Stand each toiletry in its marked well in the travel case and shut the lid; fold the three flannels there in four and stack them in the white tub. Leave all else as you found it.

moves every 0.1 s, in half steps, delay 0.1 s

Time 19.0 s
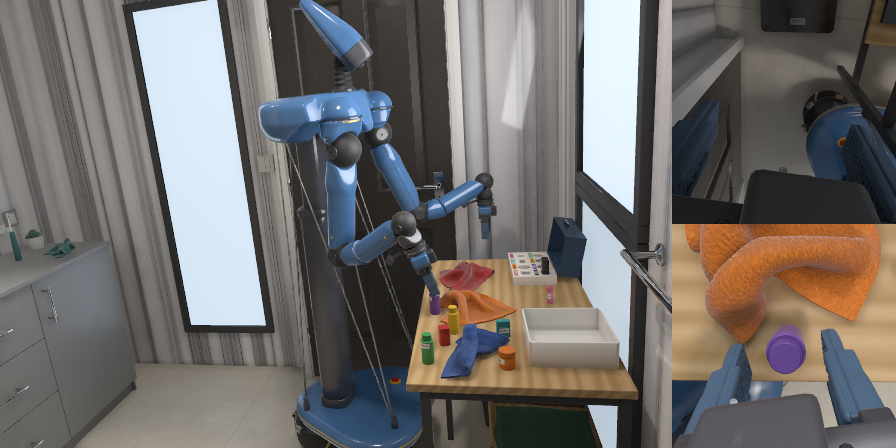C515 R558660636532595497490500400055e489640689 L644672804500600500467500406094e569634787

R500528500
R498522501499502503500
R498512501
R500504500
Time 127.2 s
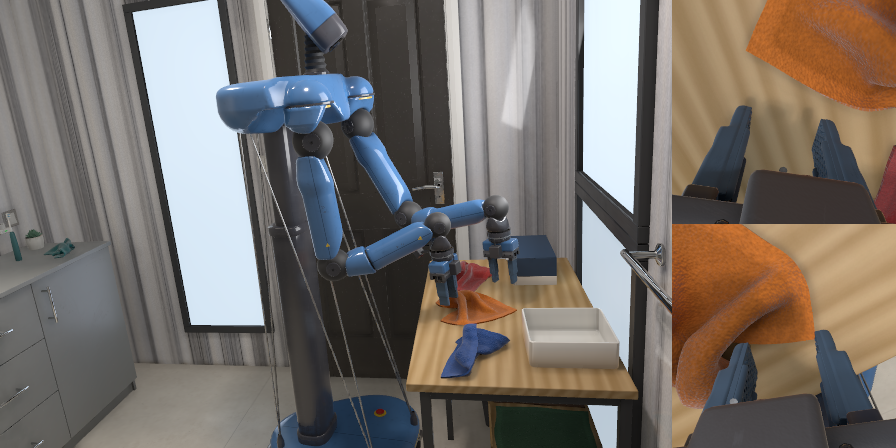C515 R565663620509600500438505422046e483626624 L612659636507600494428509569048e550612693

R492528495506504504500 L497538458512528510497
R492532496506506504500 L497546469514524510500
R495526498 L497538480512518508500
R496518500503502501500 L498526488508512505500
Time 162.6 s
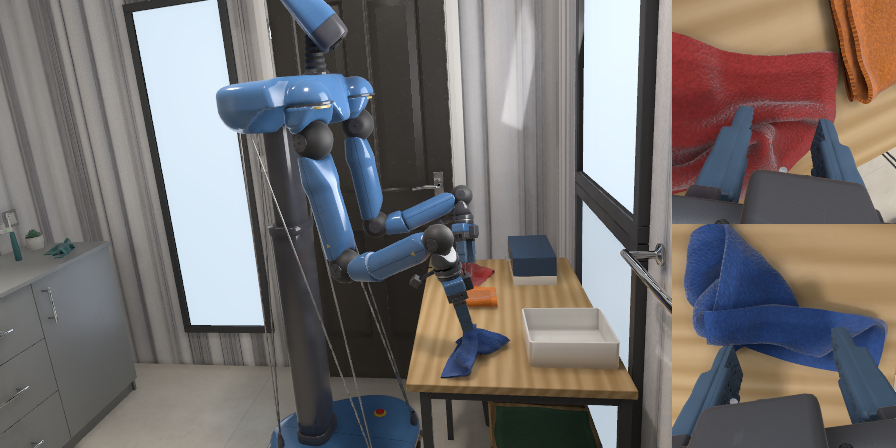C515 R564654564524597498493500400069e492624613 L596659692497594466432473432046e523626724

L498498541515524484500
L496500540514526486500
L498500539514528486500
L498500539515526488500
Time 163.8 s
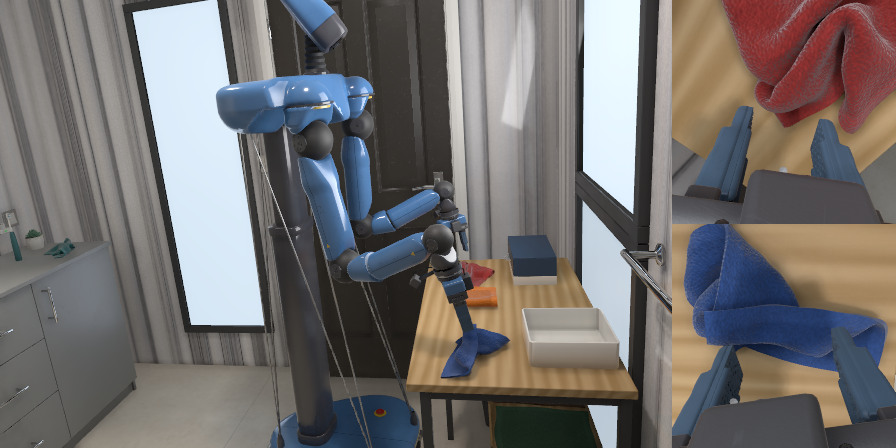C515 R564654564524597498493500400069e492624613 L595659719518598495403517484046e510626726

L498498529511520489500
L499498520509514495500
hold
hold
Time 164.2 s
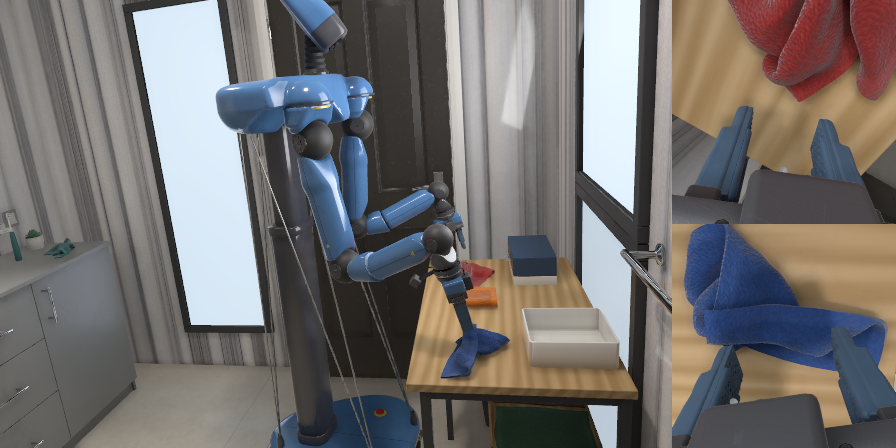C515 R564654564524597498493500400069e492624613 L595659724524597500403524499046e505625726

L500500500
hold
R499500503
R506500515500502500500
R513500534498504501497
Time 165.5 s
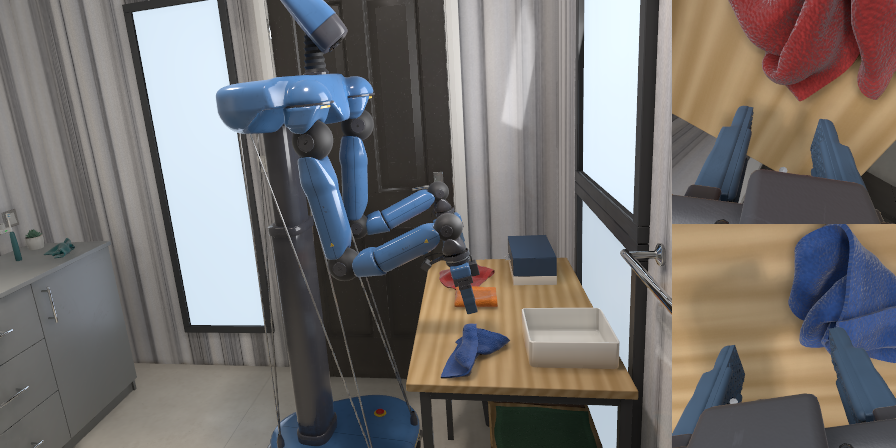C515 R575656594521598495482499402066e491625620 L595659724524597500403524498046e505625726

R526512586513504506500
R527514588515502507500
R527514588517502506500
R526514586517502506500
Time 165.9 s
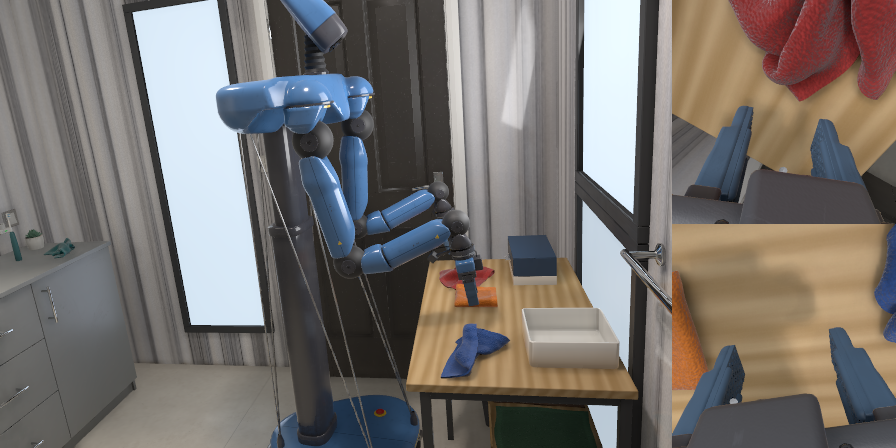C515 R582659614516599503479507402064e496624622 L595659724524597500403524498046e505625726

R525514585517500506500
R524518581517500506500
R517524564514502508500
R512528544510502509500
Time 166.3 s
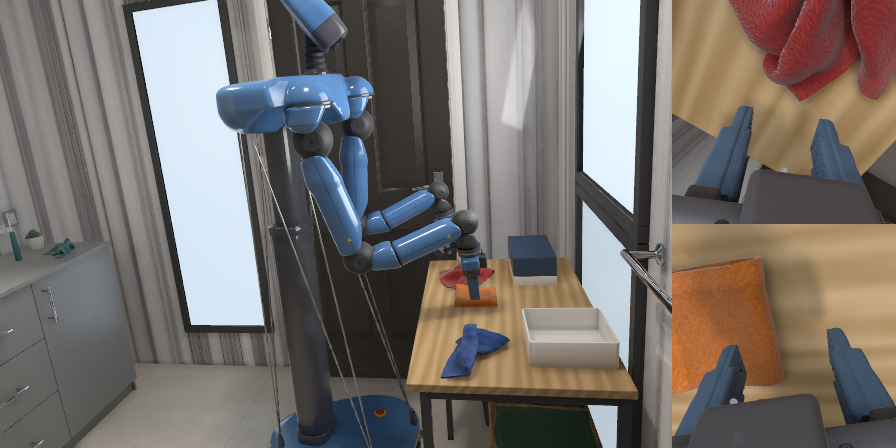C515 R587663633511598515477517404063e503623624 L595659724524597500403524498046e505625726

R505526526507500508500
R502520512
R501510504501500502500
hold
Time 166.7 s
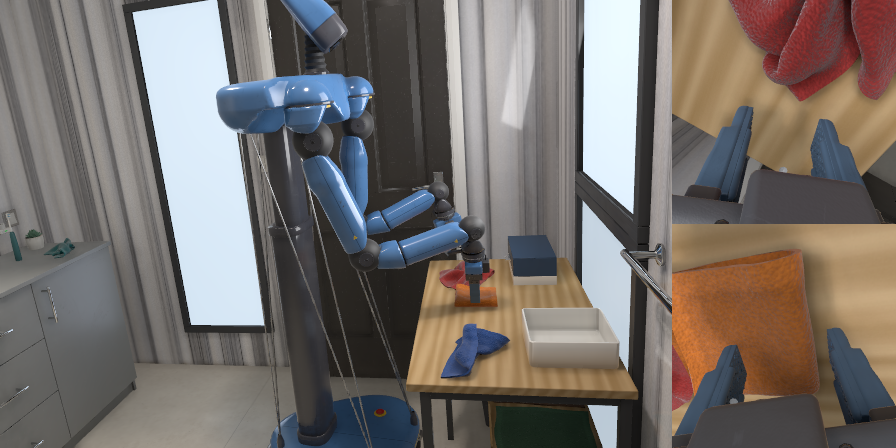C515 R589668639506598520475521405063e507621625 L595659724524597500403524498046e505625726

hold
hold
R499508498
R499514498
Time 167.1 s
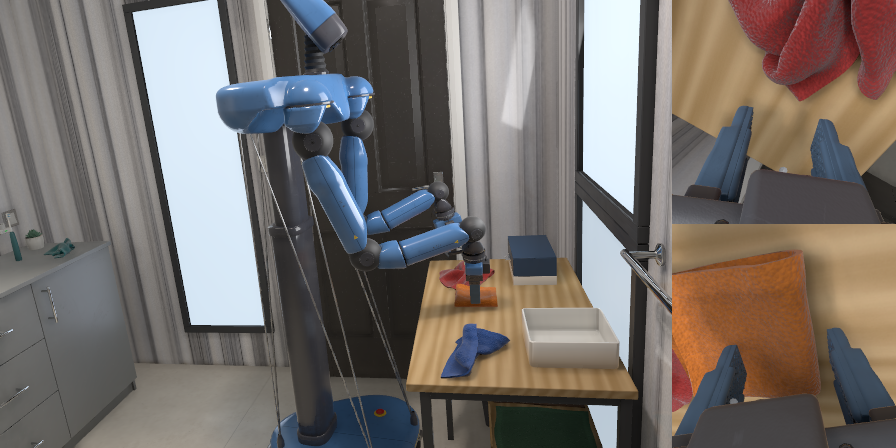C515 R589669640505598520475521405063e507621625 L595659724524597500403524498046e505625726

R498520501
R500522500
R500518500
R500512500
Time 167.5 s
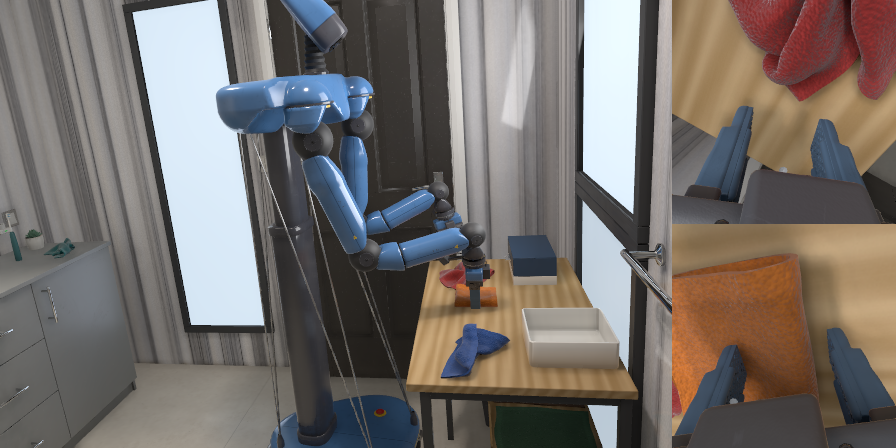C515 R589674639505598520475521405063e507621625 L595659724524597500403524498046e505625726

R500508500
R500506500
hold
hold
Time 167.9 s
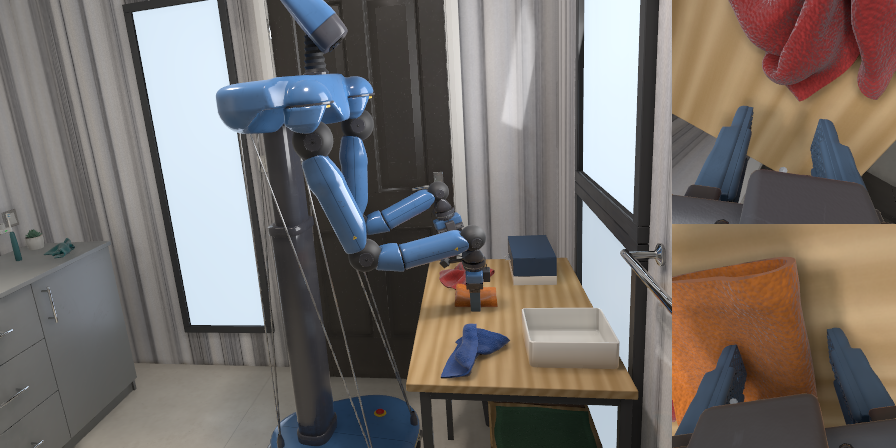C515 R589675639505598520475521405063e506621625 L595659724524597500403524498046e505625726

hold
R501500502502500499496
R500500506502500499493
R500500506502500499500
R502500506504500499500
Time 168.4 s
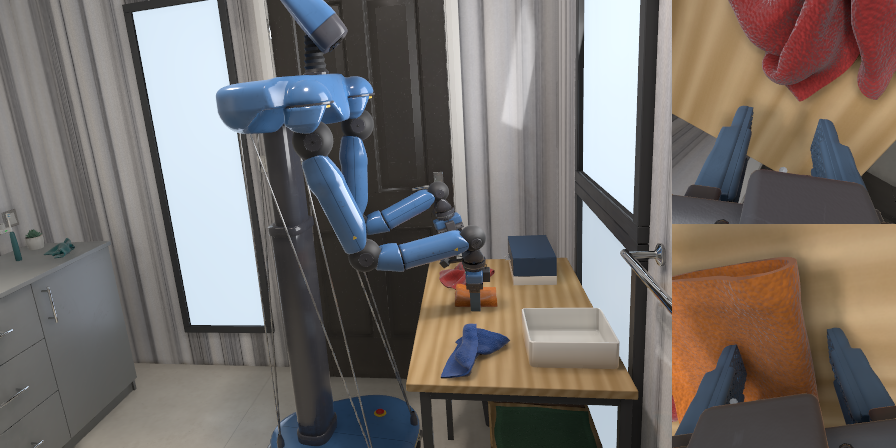C515 R589675640505598521475522406062e506622625 L595659724524597500403524498046e505625726

R502500506504500499493
R500498506
R500498504502500499493
R502500506504500499500
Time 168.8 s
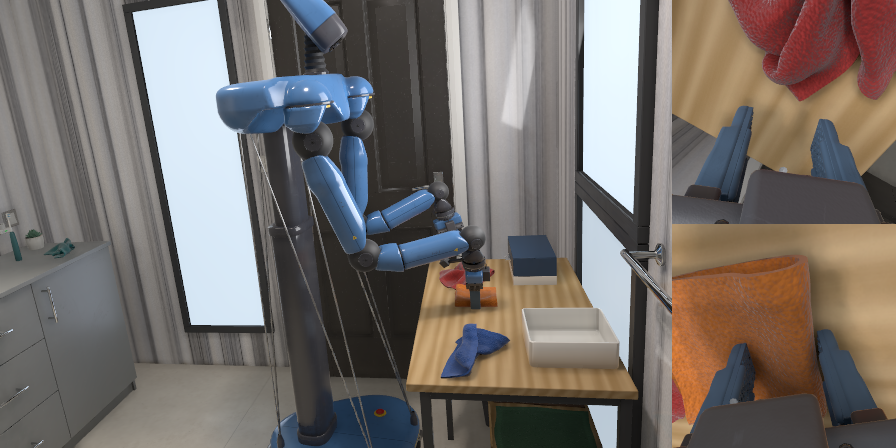C515 R590675641506597523476524406043e506622625 L595659724524597500403524498046e505625726

R502500506504500500495
R502498506
R502498506502500499495
R500500506504500499500
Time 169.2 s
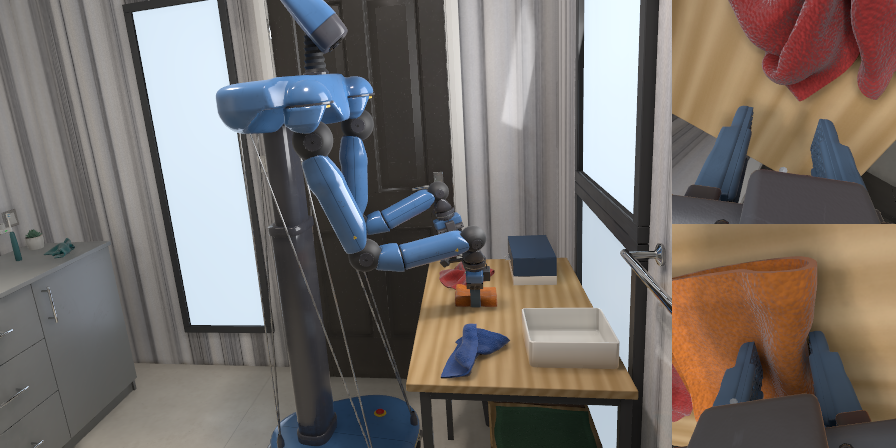C515 R590675643506596526476527407032e507621625 L595659724524597500403524498046e505625726

R500500506504500499495
R500498506504500499500
R500498506502500499493
R502498506
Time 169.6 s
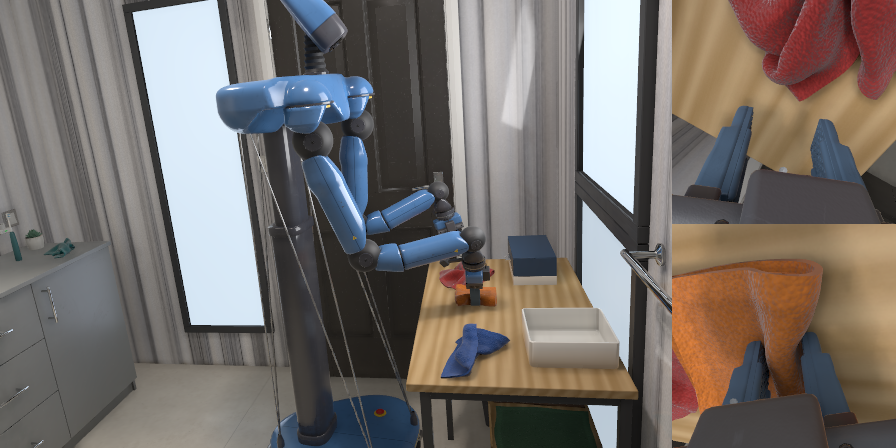C515 R590675644507596528476529408022e506622625 L595659724524597500403524498046e505625726

R502498506500500500493
hold
R500500500500500500494
hold
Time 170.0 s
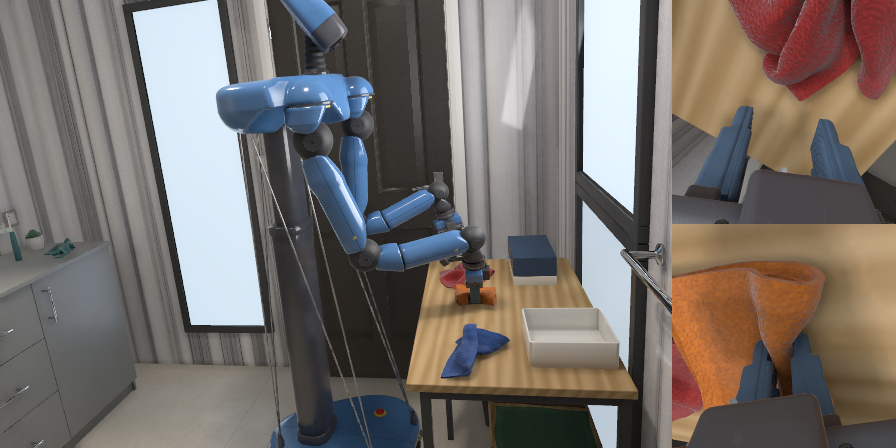C515 R590674645507596528476529407013e506622625 L595659724524597500403524498046e505625726

R500500500500500500495
hold
R500500500500500500496
R500496500502500499500
R502488499506500498500
R503480501510500498500
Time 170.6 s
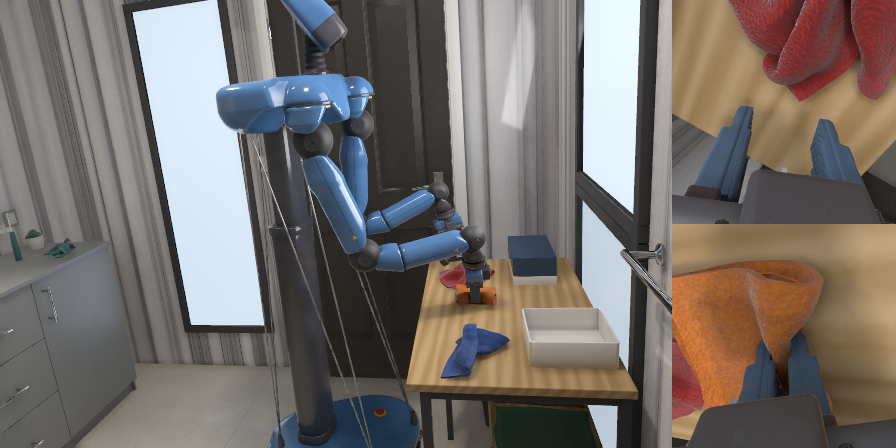C515 R591674645508595530476531408012e506622625 L595659724524597500403524498046e505625726

R503474501514500497500
R504468499516504496500
R506466498516508496500
R509462497515514494500
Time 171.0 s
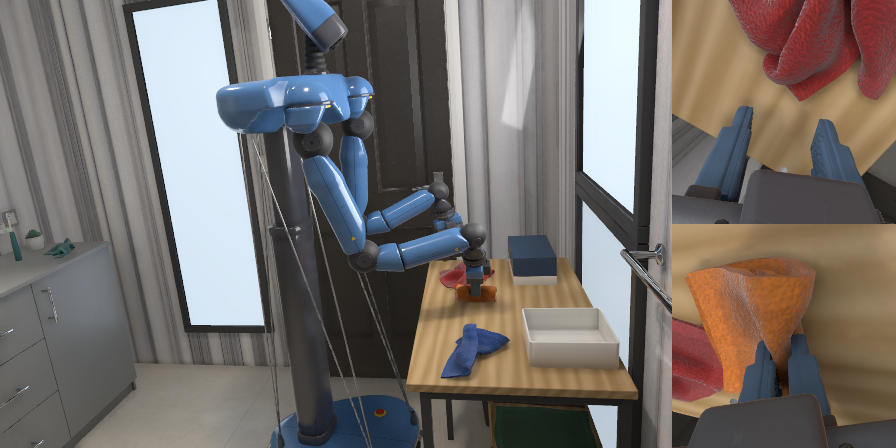C515 R591667645511591539475540412012e506622624 L595659724524597500403524498046e505625726

R509458495517518494500
R511458494517518494500
R511460494515518494500
R509468495511514496500
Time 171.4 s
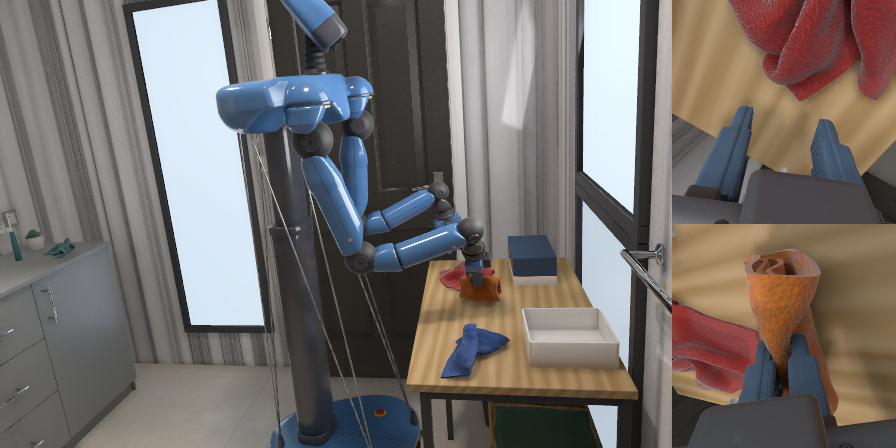C515 R594658643520586547467552421012e504622622 L595659724524597500403524498046e505625726

R505478496507510497500
R502488499
R500496500502502499500
hold
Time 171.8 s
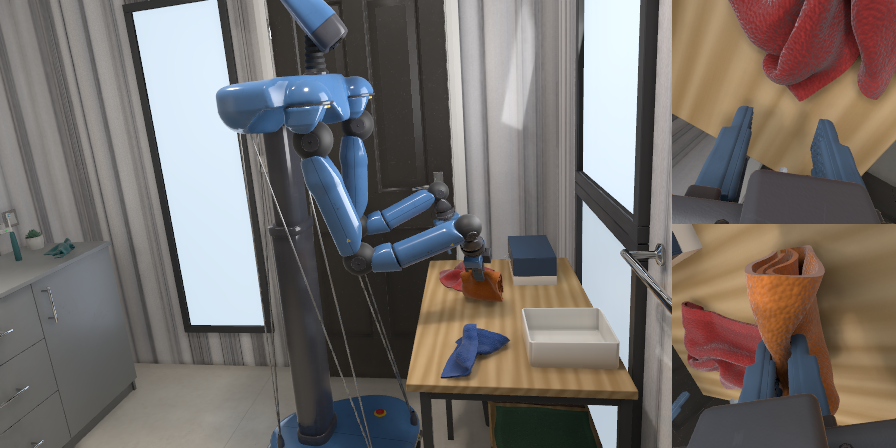C515 R595654643525583550463556425012e502623622 L595659724524597500403524498046e505625726

hold
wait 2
R507496495502508499500
R514490491504514499500
R520484486504522499500
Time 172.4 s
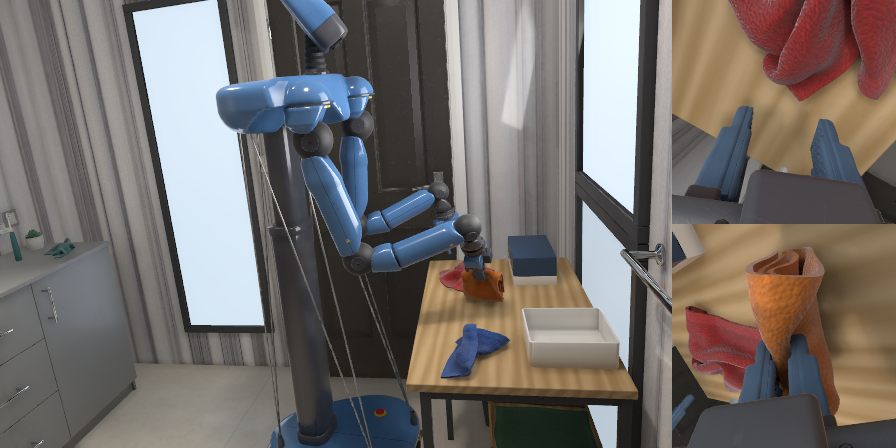C515 R596654642527583549461556427012e502623622 L595659724524597500403524498046e505625726

R528480483504530499500
R529480481503534497500
R531478480503534497500
R531478480503534497500
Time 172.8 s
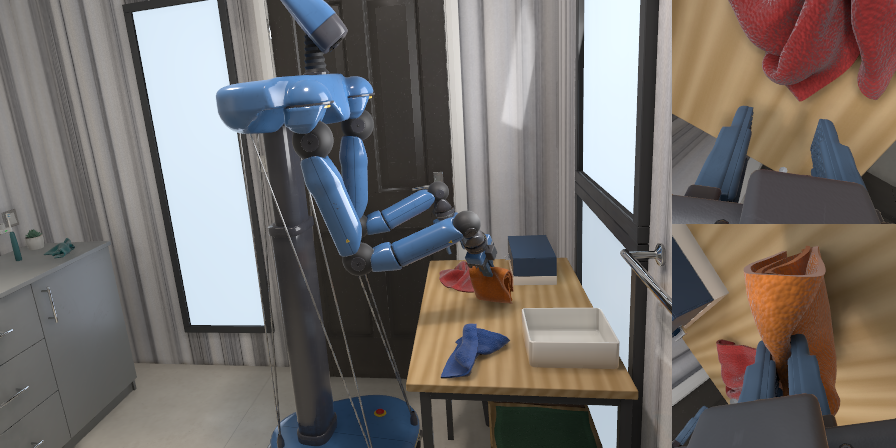C515 R602650638539581544447559439012e502623621 L595659724524597500403524498046e505625726

R530478478503534497500
R530480478503534497500
R531480475503534497500
R532482471501534497500
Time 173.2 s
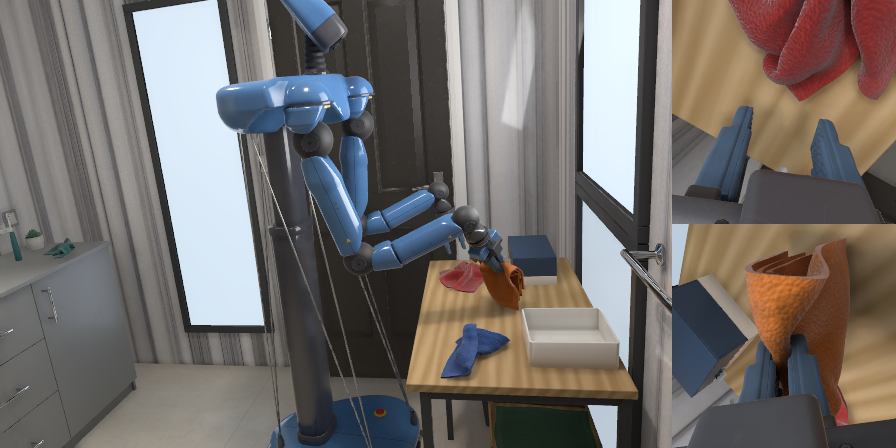C515 R608645633551579534434561456012e503623622 L595659724524597500403524498046e505625726

R534484464501534497500
R535486461502534499500
R534488460502534499500
R534488460499534498500
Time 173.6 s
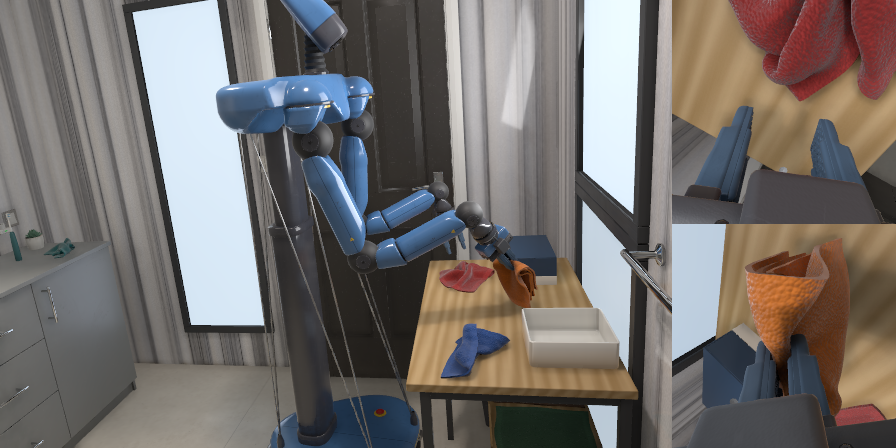C515 R616642625559578521426562475012e506622621 L595659724524597500403524498046e505625726

R534486460499534498500
R534486460501534497500
R534486460501534497500
R532486460499534498500
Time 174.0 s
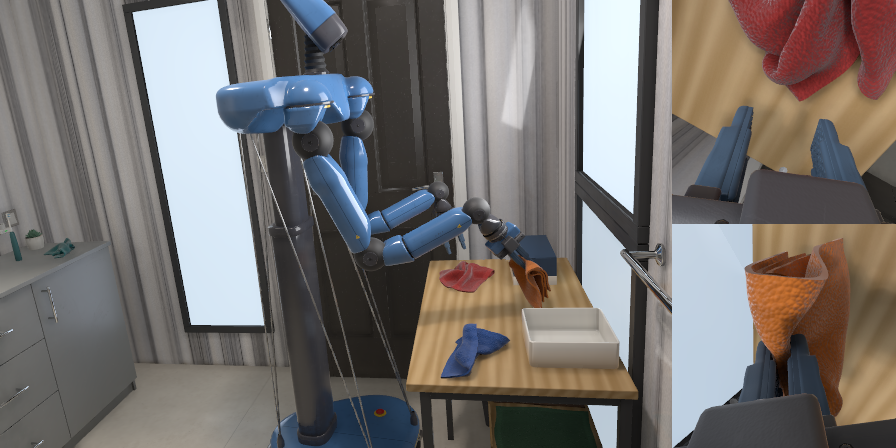C515 R624639616563577505423563494012e511620621 L595659724524597500403524498046e505625726

R529488464499532498500
R524490472501526497500
R516492481500518500500
R507496491500510500500
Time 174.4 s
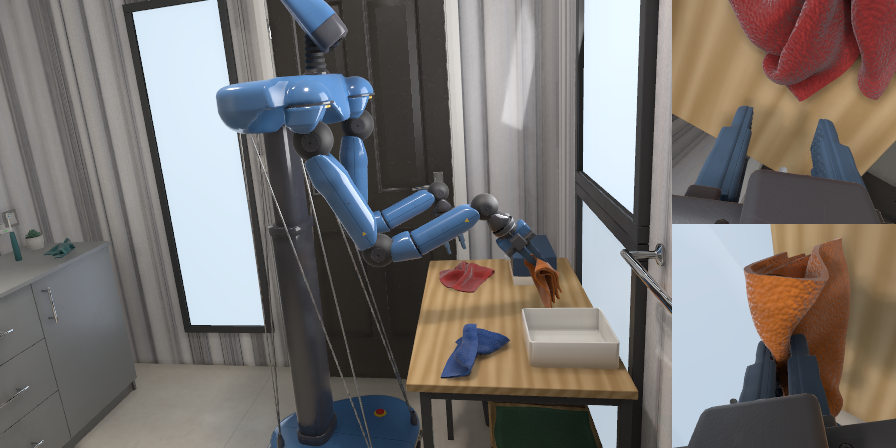C515 R630637609564577491424564511012e516618621 L595659724524597500403524498046e505625726

R501498497
hold
hold
hold
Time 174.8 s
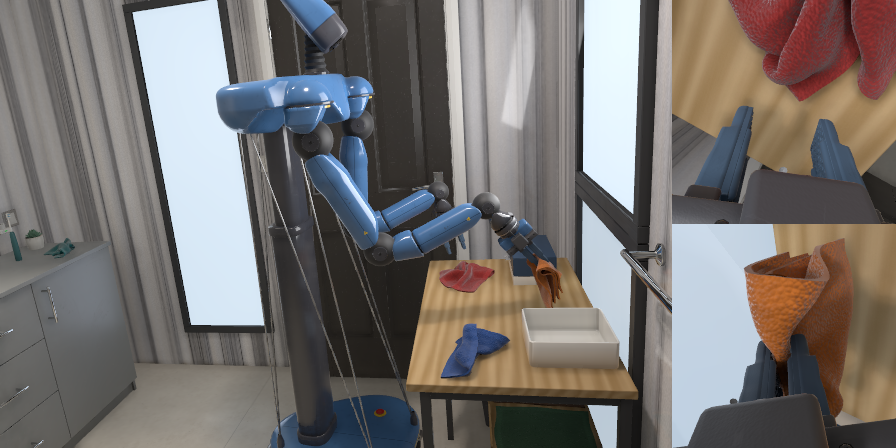C515 R630636608563577489425564513012e518617621 L595659724524597500403524498046e505625726

hold
hold
hold
hold
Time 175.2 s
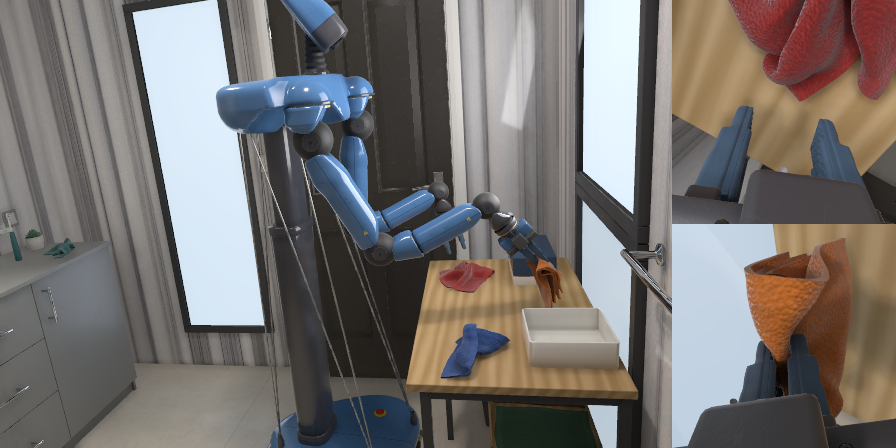C515 R630636608563577490424564513012e518617621 L595659724524597500403524498046e505625726

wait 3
R504496488
R508490471500504500500
R516484451500506500500
R521480437500508500500
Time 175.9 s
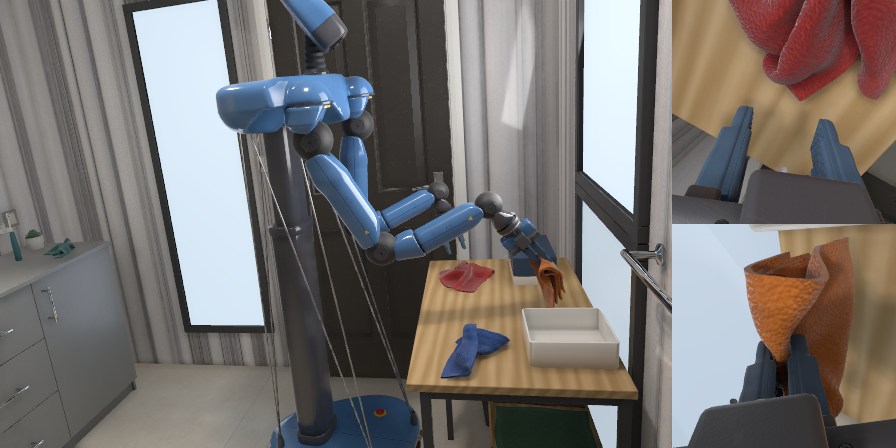C515 R632635604563577488425564514012e519616620 L595659724524597500403524498046e505625726

R524478431502508499500
R521480430502508499500
R514486429500506500500
R507492427
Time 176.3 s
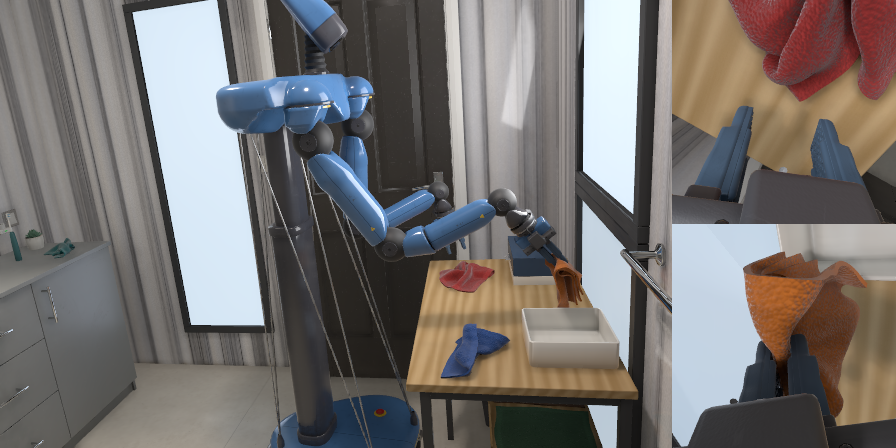C515 R637631588562577486425564518012e525612614 L595659724524597500403524498046e505625726

R504496424
R502500425
R502504427500502500500
R503508433
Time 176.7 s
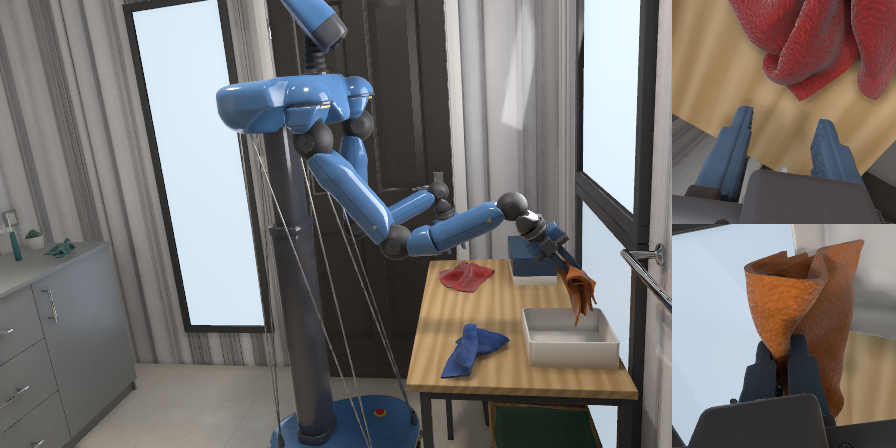C515 R637631571562577485425564518012e528609607 L595659724524597500403524498046e505625726

R504520447
R506530466
R505540479
R505546490
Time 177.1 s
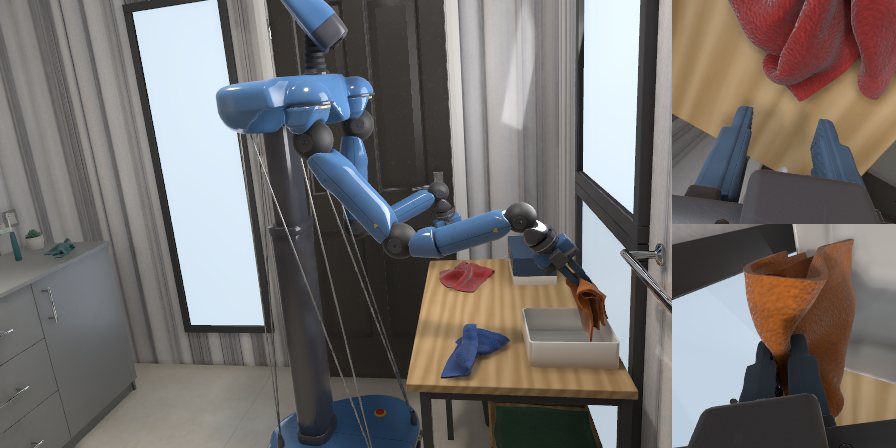C515 R639636561562577485425564518012e530606602 L595659724524597500403524498046e505625726

R502548495
R499546498
R496544501
R494540502501502502500
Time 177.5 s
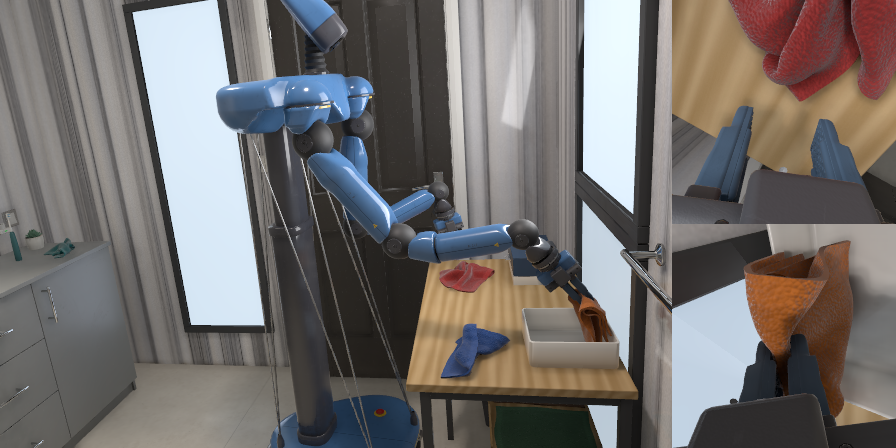C515 R639647560562577485425564518012e530606601 L595659724524597500403524498046e505625726

R486534503502500506500
R481526505503500507500
R477524507504502511500
R474522505503500514500
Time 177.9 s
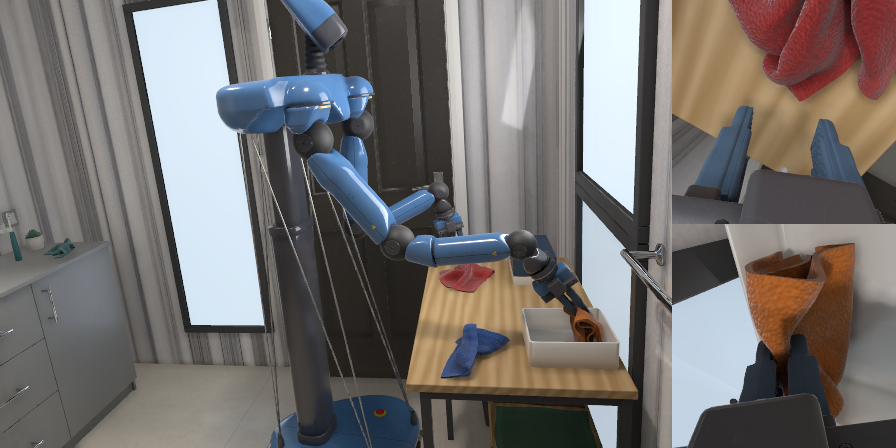C515 R636654561559580486423560519012e529607602 L595659724524597500403524498046e505625726

R472524506504500518500
R472526506505500519500
R475528507505500519500
R474528505505500519500
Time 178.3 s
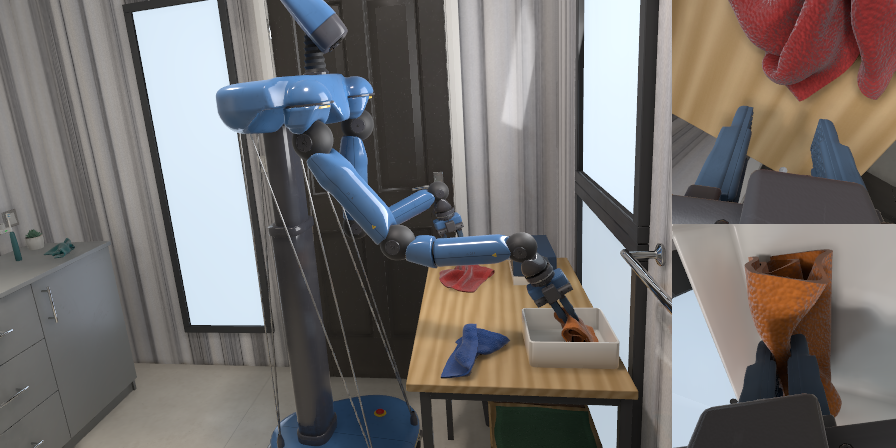C515 R630660562548587489416549521011e529607602 L595659724524597500403524498046e505625726

R474528505504500522504
R475530507505500524500
R479528506506500521500
R482524504505500519500
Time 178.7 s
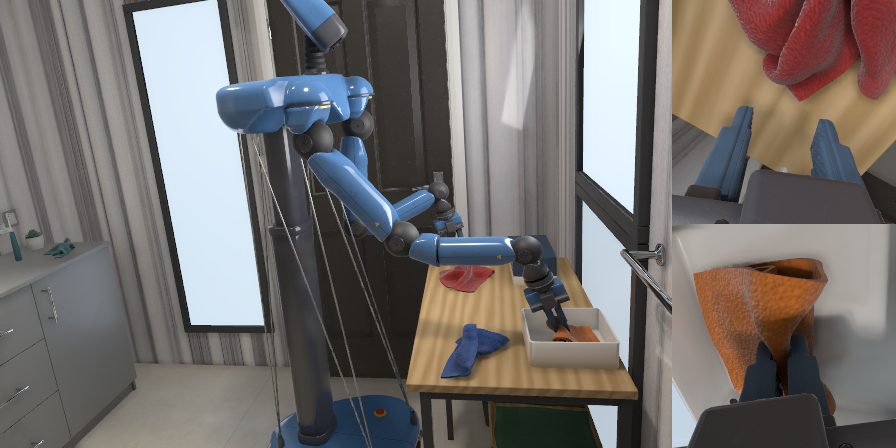C515 R625667563534594492409535522011e532605601 L595659724524597500403524498046e505625726

R484522504504500518500
R488518502503500514500
R490512502502500510500
R493508503501500508500
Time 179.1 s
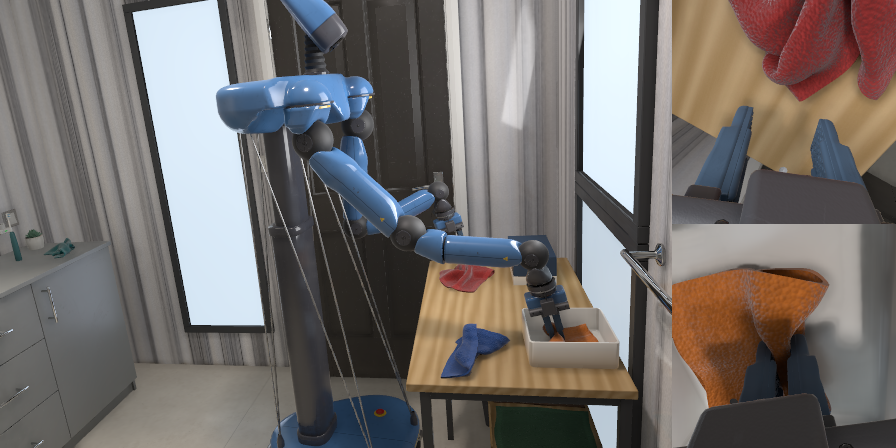C515 R622671564523597495406524523011e536601599 L595659724524597500403524498046e505625726

hold
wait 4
R498500501501500502510
R496500501501500502514
R492498501
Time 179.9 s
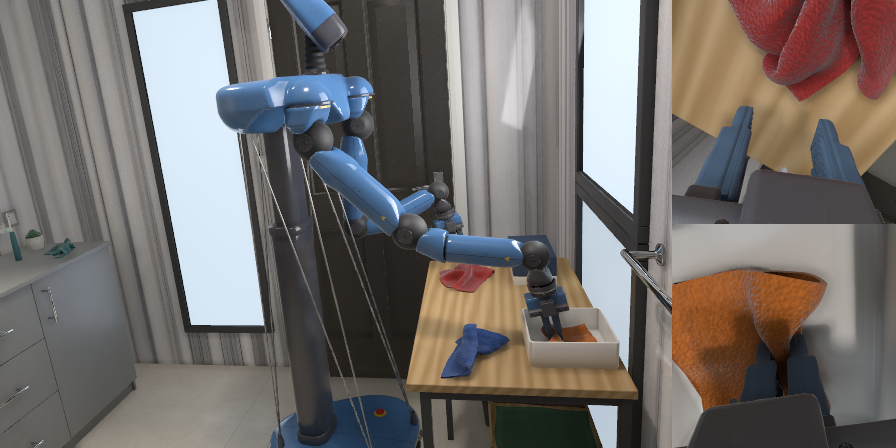C515 R621672564520598495405521523011e537600599 L595659724524597500403524498046e505625726

R490496502500500500516
R488496502
R488496502500500500510
R490494502
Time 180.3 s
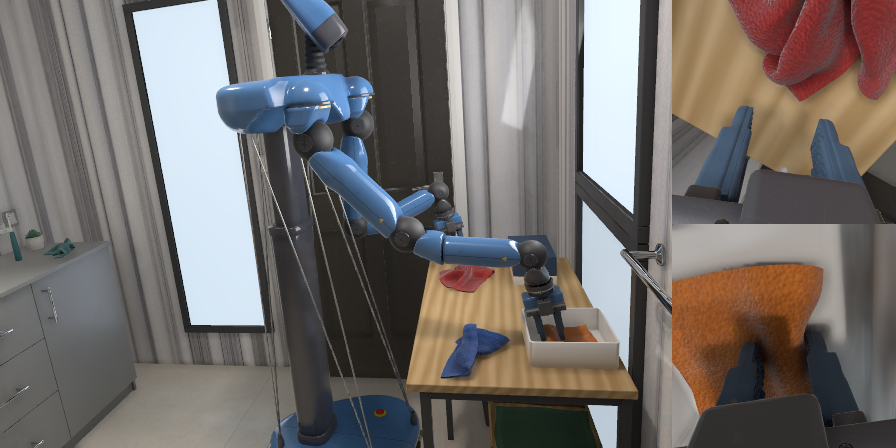C515 R619672565520598495405521523035e535602599 L595659724524597500403524498046e505625726

R491496503500500500509
R491498503
R492496501
R494496500
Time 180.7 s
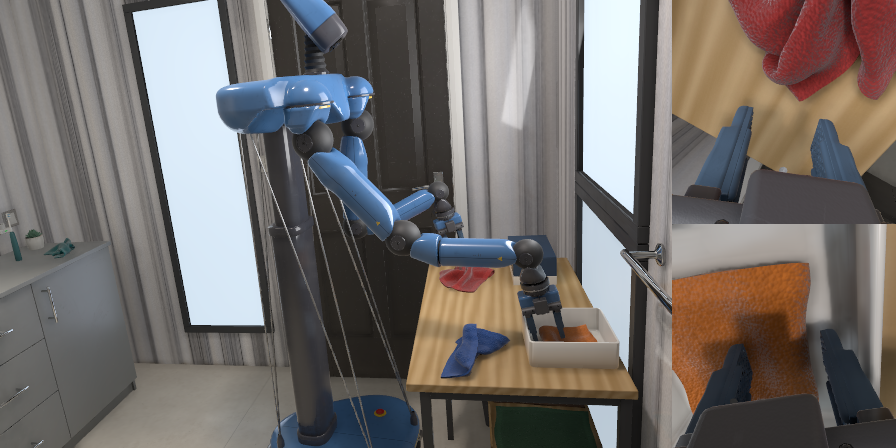C515 R617671565521598495405521523054e532604600 L595659724524597500403524498046e505625726

hold
R498500501
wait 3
R498494501
R498486501
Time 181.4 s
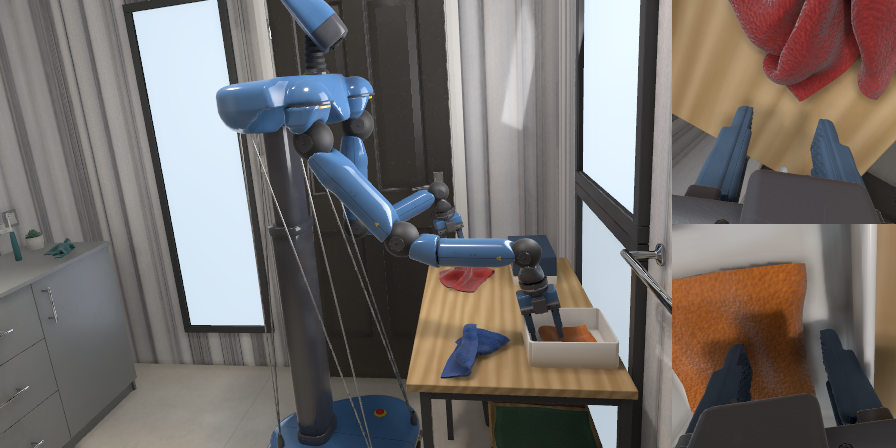C515 R616670565520598495405521523053e531605601 L595659724524597500403524498046e505625726

R496474501
R496464501
R496460501
R495456504
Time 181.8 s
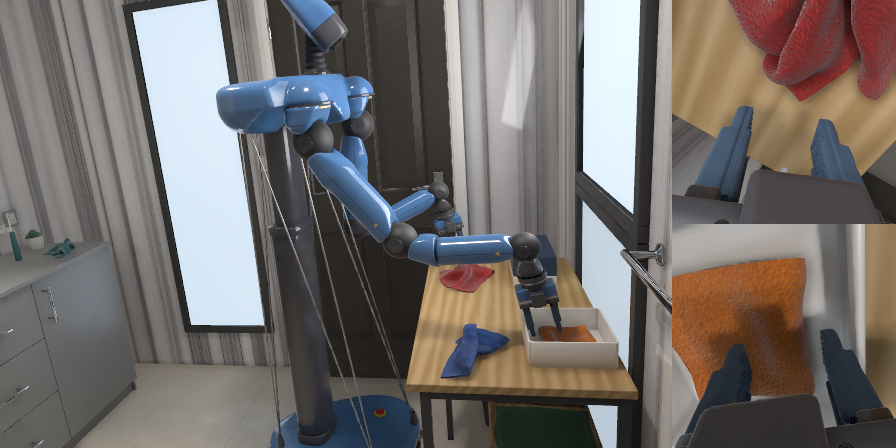C515 R615665566521598495405521523054e530606601 L595659724524597500403524498046e505625726

R496450506
R496448508
R496458508
R496470506
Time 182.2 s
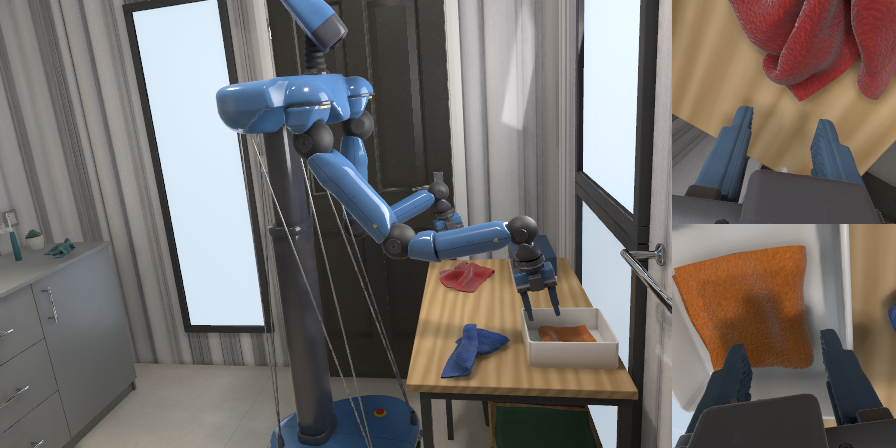C515 R614654567521598495405521523054e530607602 L595659724524597500403524498046e505625726

R499484503
R500496500
hold
hold
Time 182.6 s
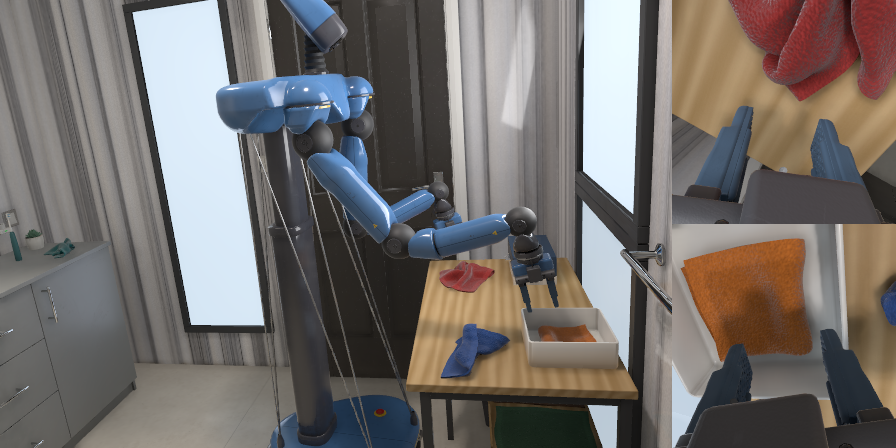C515 R614650567520598495405521523054e530607602 L595659724524597500403524498046e505625726

R495498515498494501497
R490496531496486500500 L498500501
R484496553494478500500
R478496568493472498495 L496500500499500498500
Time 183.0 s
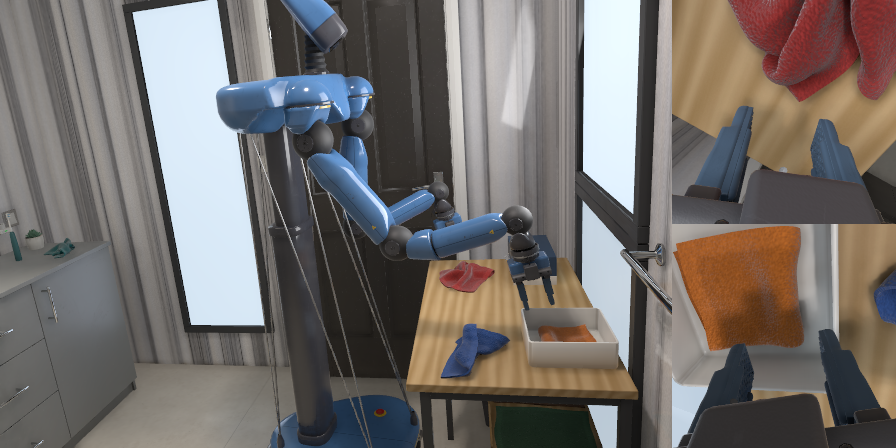C515 R613650572521598494404522516051e528608604 L595659724524597500403524498046e504625726

R477496577493468498500
R478496579492466501500 L495500498500502500500
R480502584494466502500 L492500496501502502500
R482510590496466501500 L490502495501504502500
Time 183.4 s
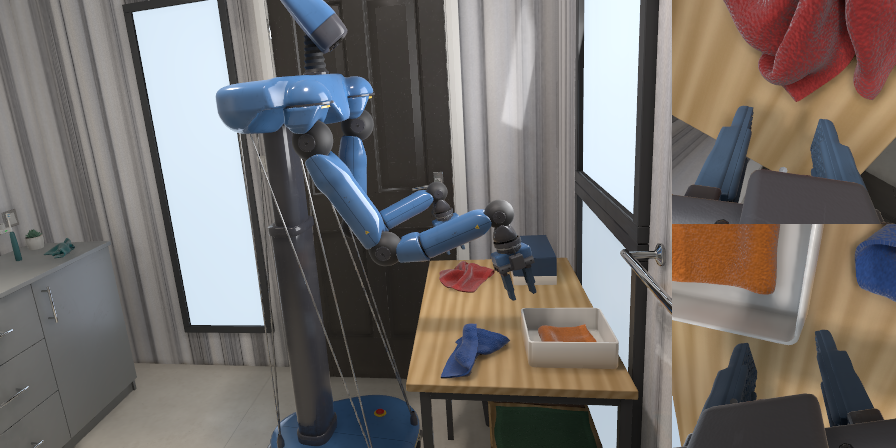C515 R608649590523597494403522490046e521614612 L594659724524597499403524499046e503625726

R484514594497468503500 L489504493501506504500
R483516596498468505500 L487506494501506504500
R484516595500466504500 L485506495500506504500
R485516597500466504500 L485506493500506504500
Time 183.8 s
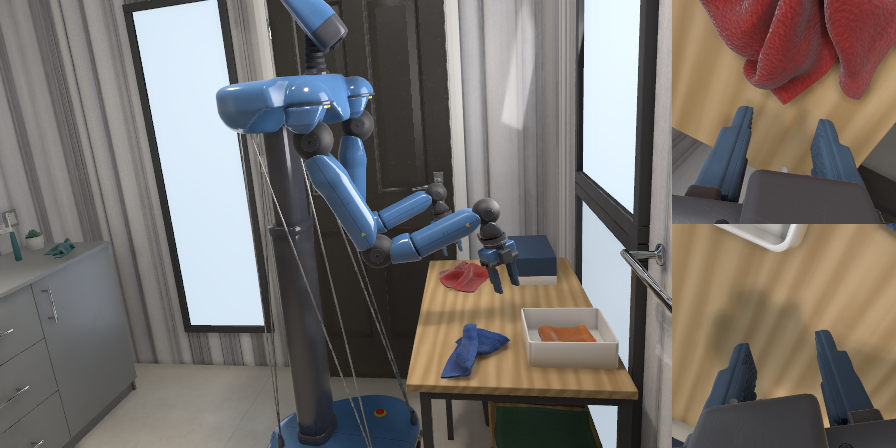C515 R604653611521598497408519465046e516618620 L591660723521598499402521503046e502625726

R485518597498466505500 L486504492501506504500
R484518595498466505500 L487504494501506504500
R484516595500468504500 L485506495501506504500
R484516595500468504500 L485506493500506504500
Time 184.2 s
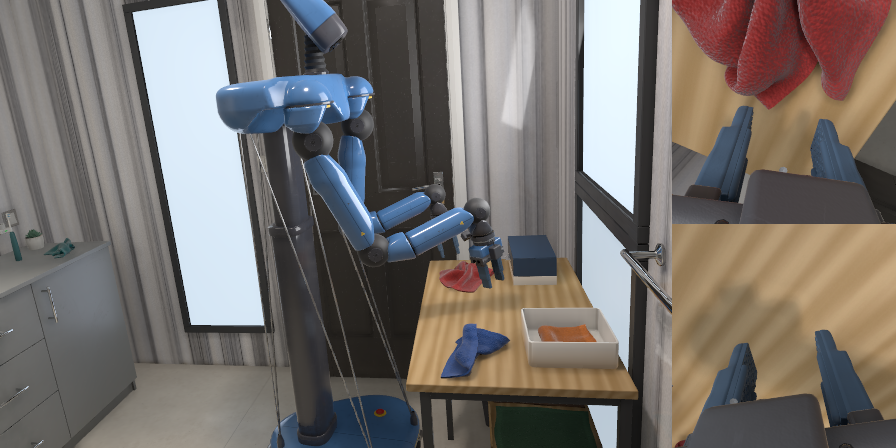C515 R601656632518598501420515442046e513619626 L588661721518598499402518508046e500625727

R484516595500466504500 L485506493500506504500
R483518596500466506500 L485508493501506504500
R480524595500468511500 L478512491501508508500
R480530589500470513500 L473518491500510511500
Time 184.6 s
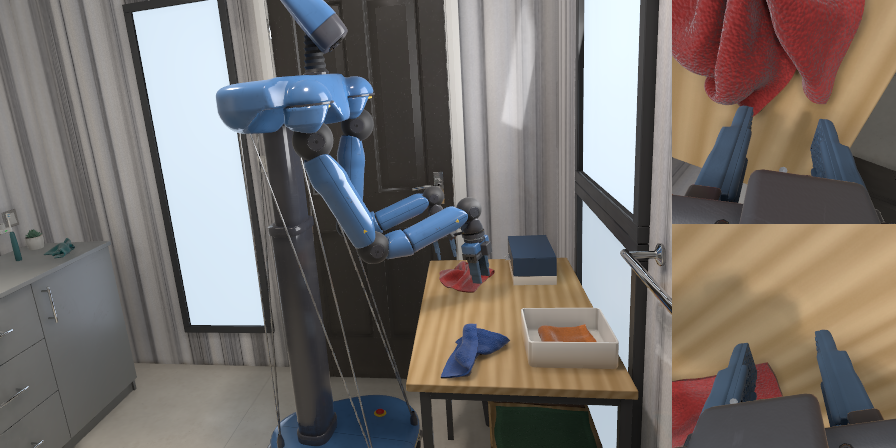C515 R597661654513599504437511423046e513619632 L584663720515599499402515513046e498625727

R482536577502476510500 L474524493502508510500
R484538561503482507500 L478526491501506508500
R489532538502488506500 L486522492500504506500
R494522517 L494516496
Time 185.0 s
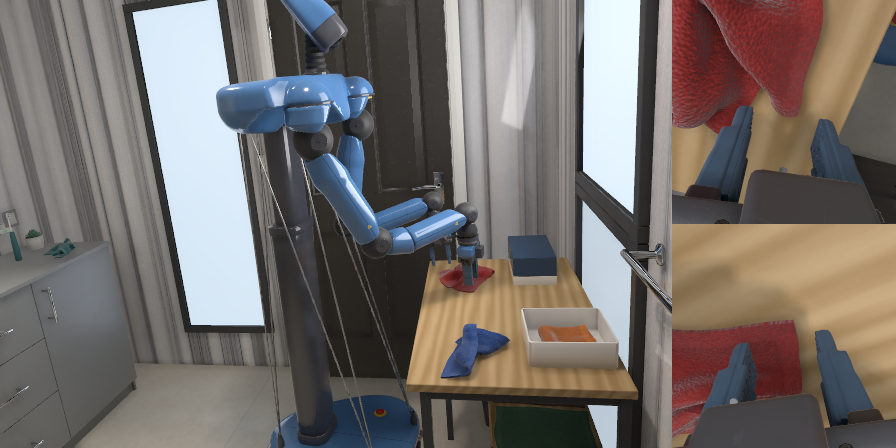C515 R593669670504600506450507414046e516617638 L579669718507600499402507519046e496624728

R500510504 L497510499
hold
R499500498
hold
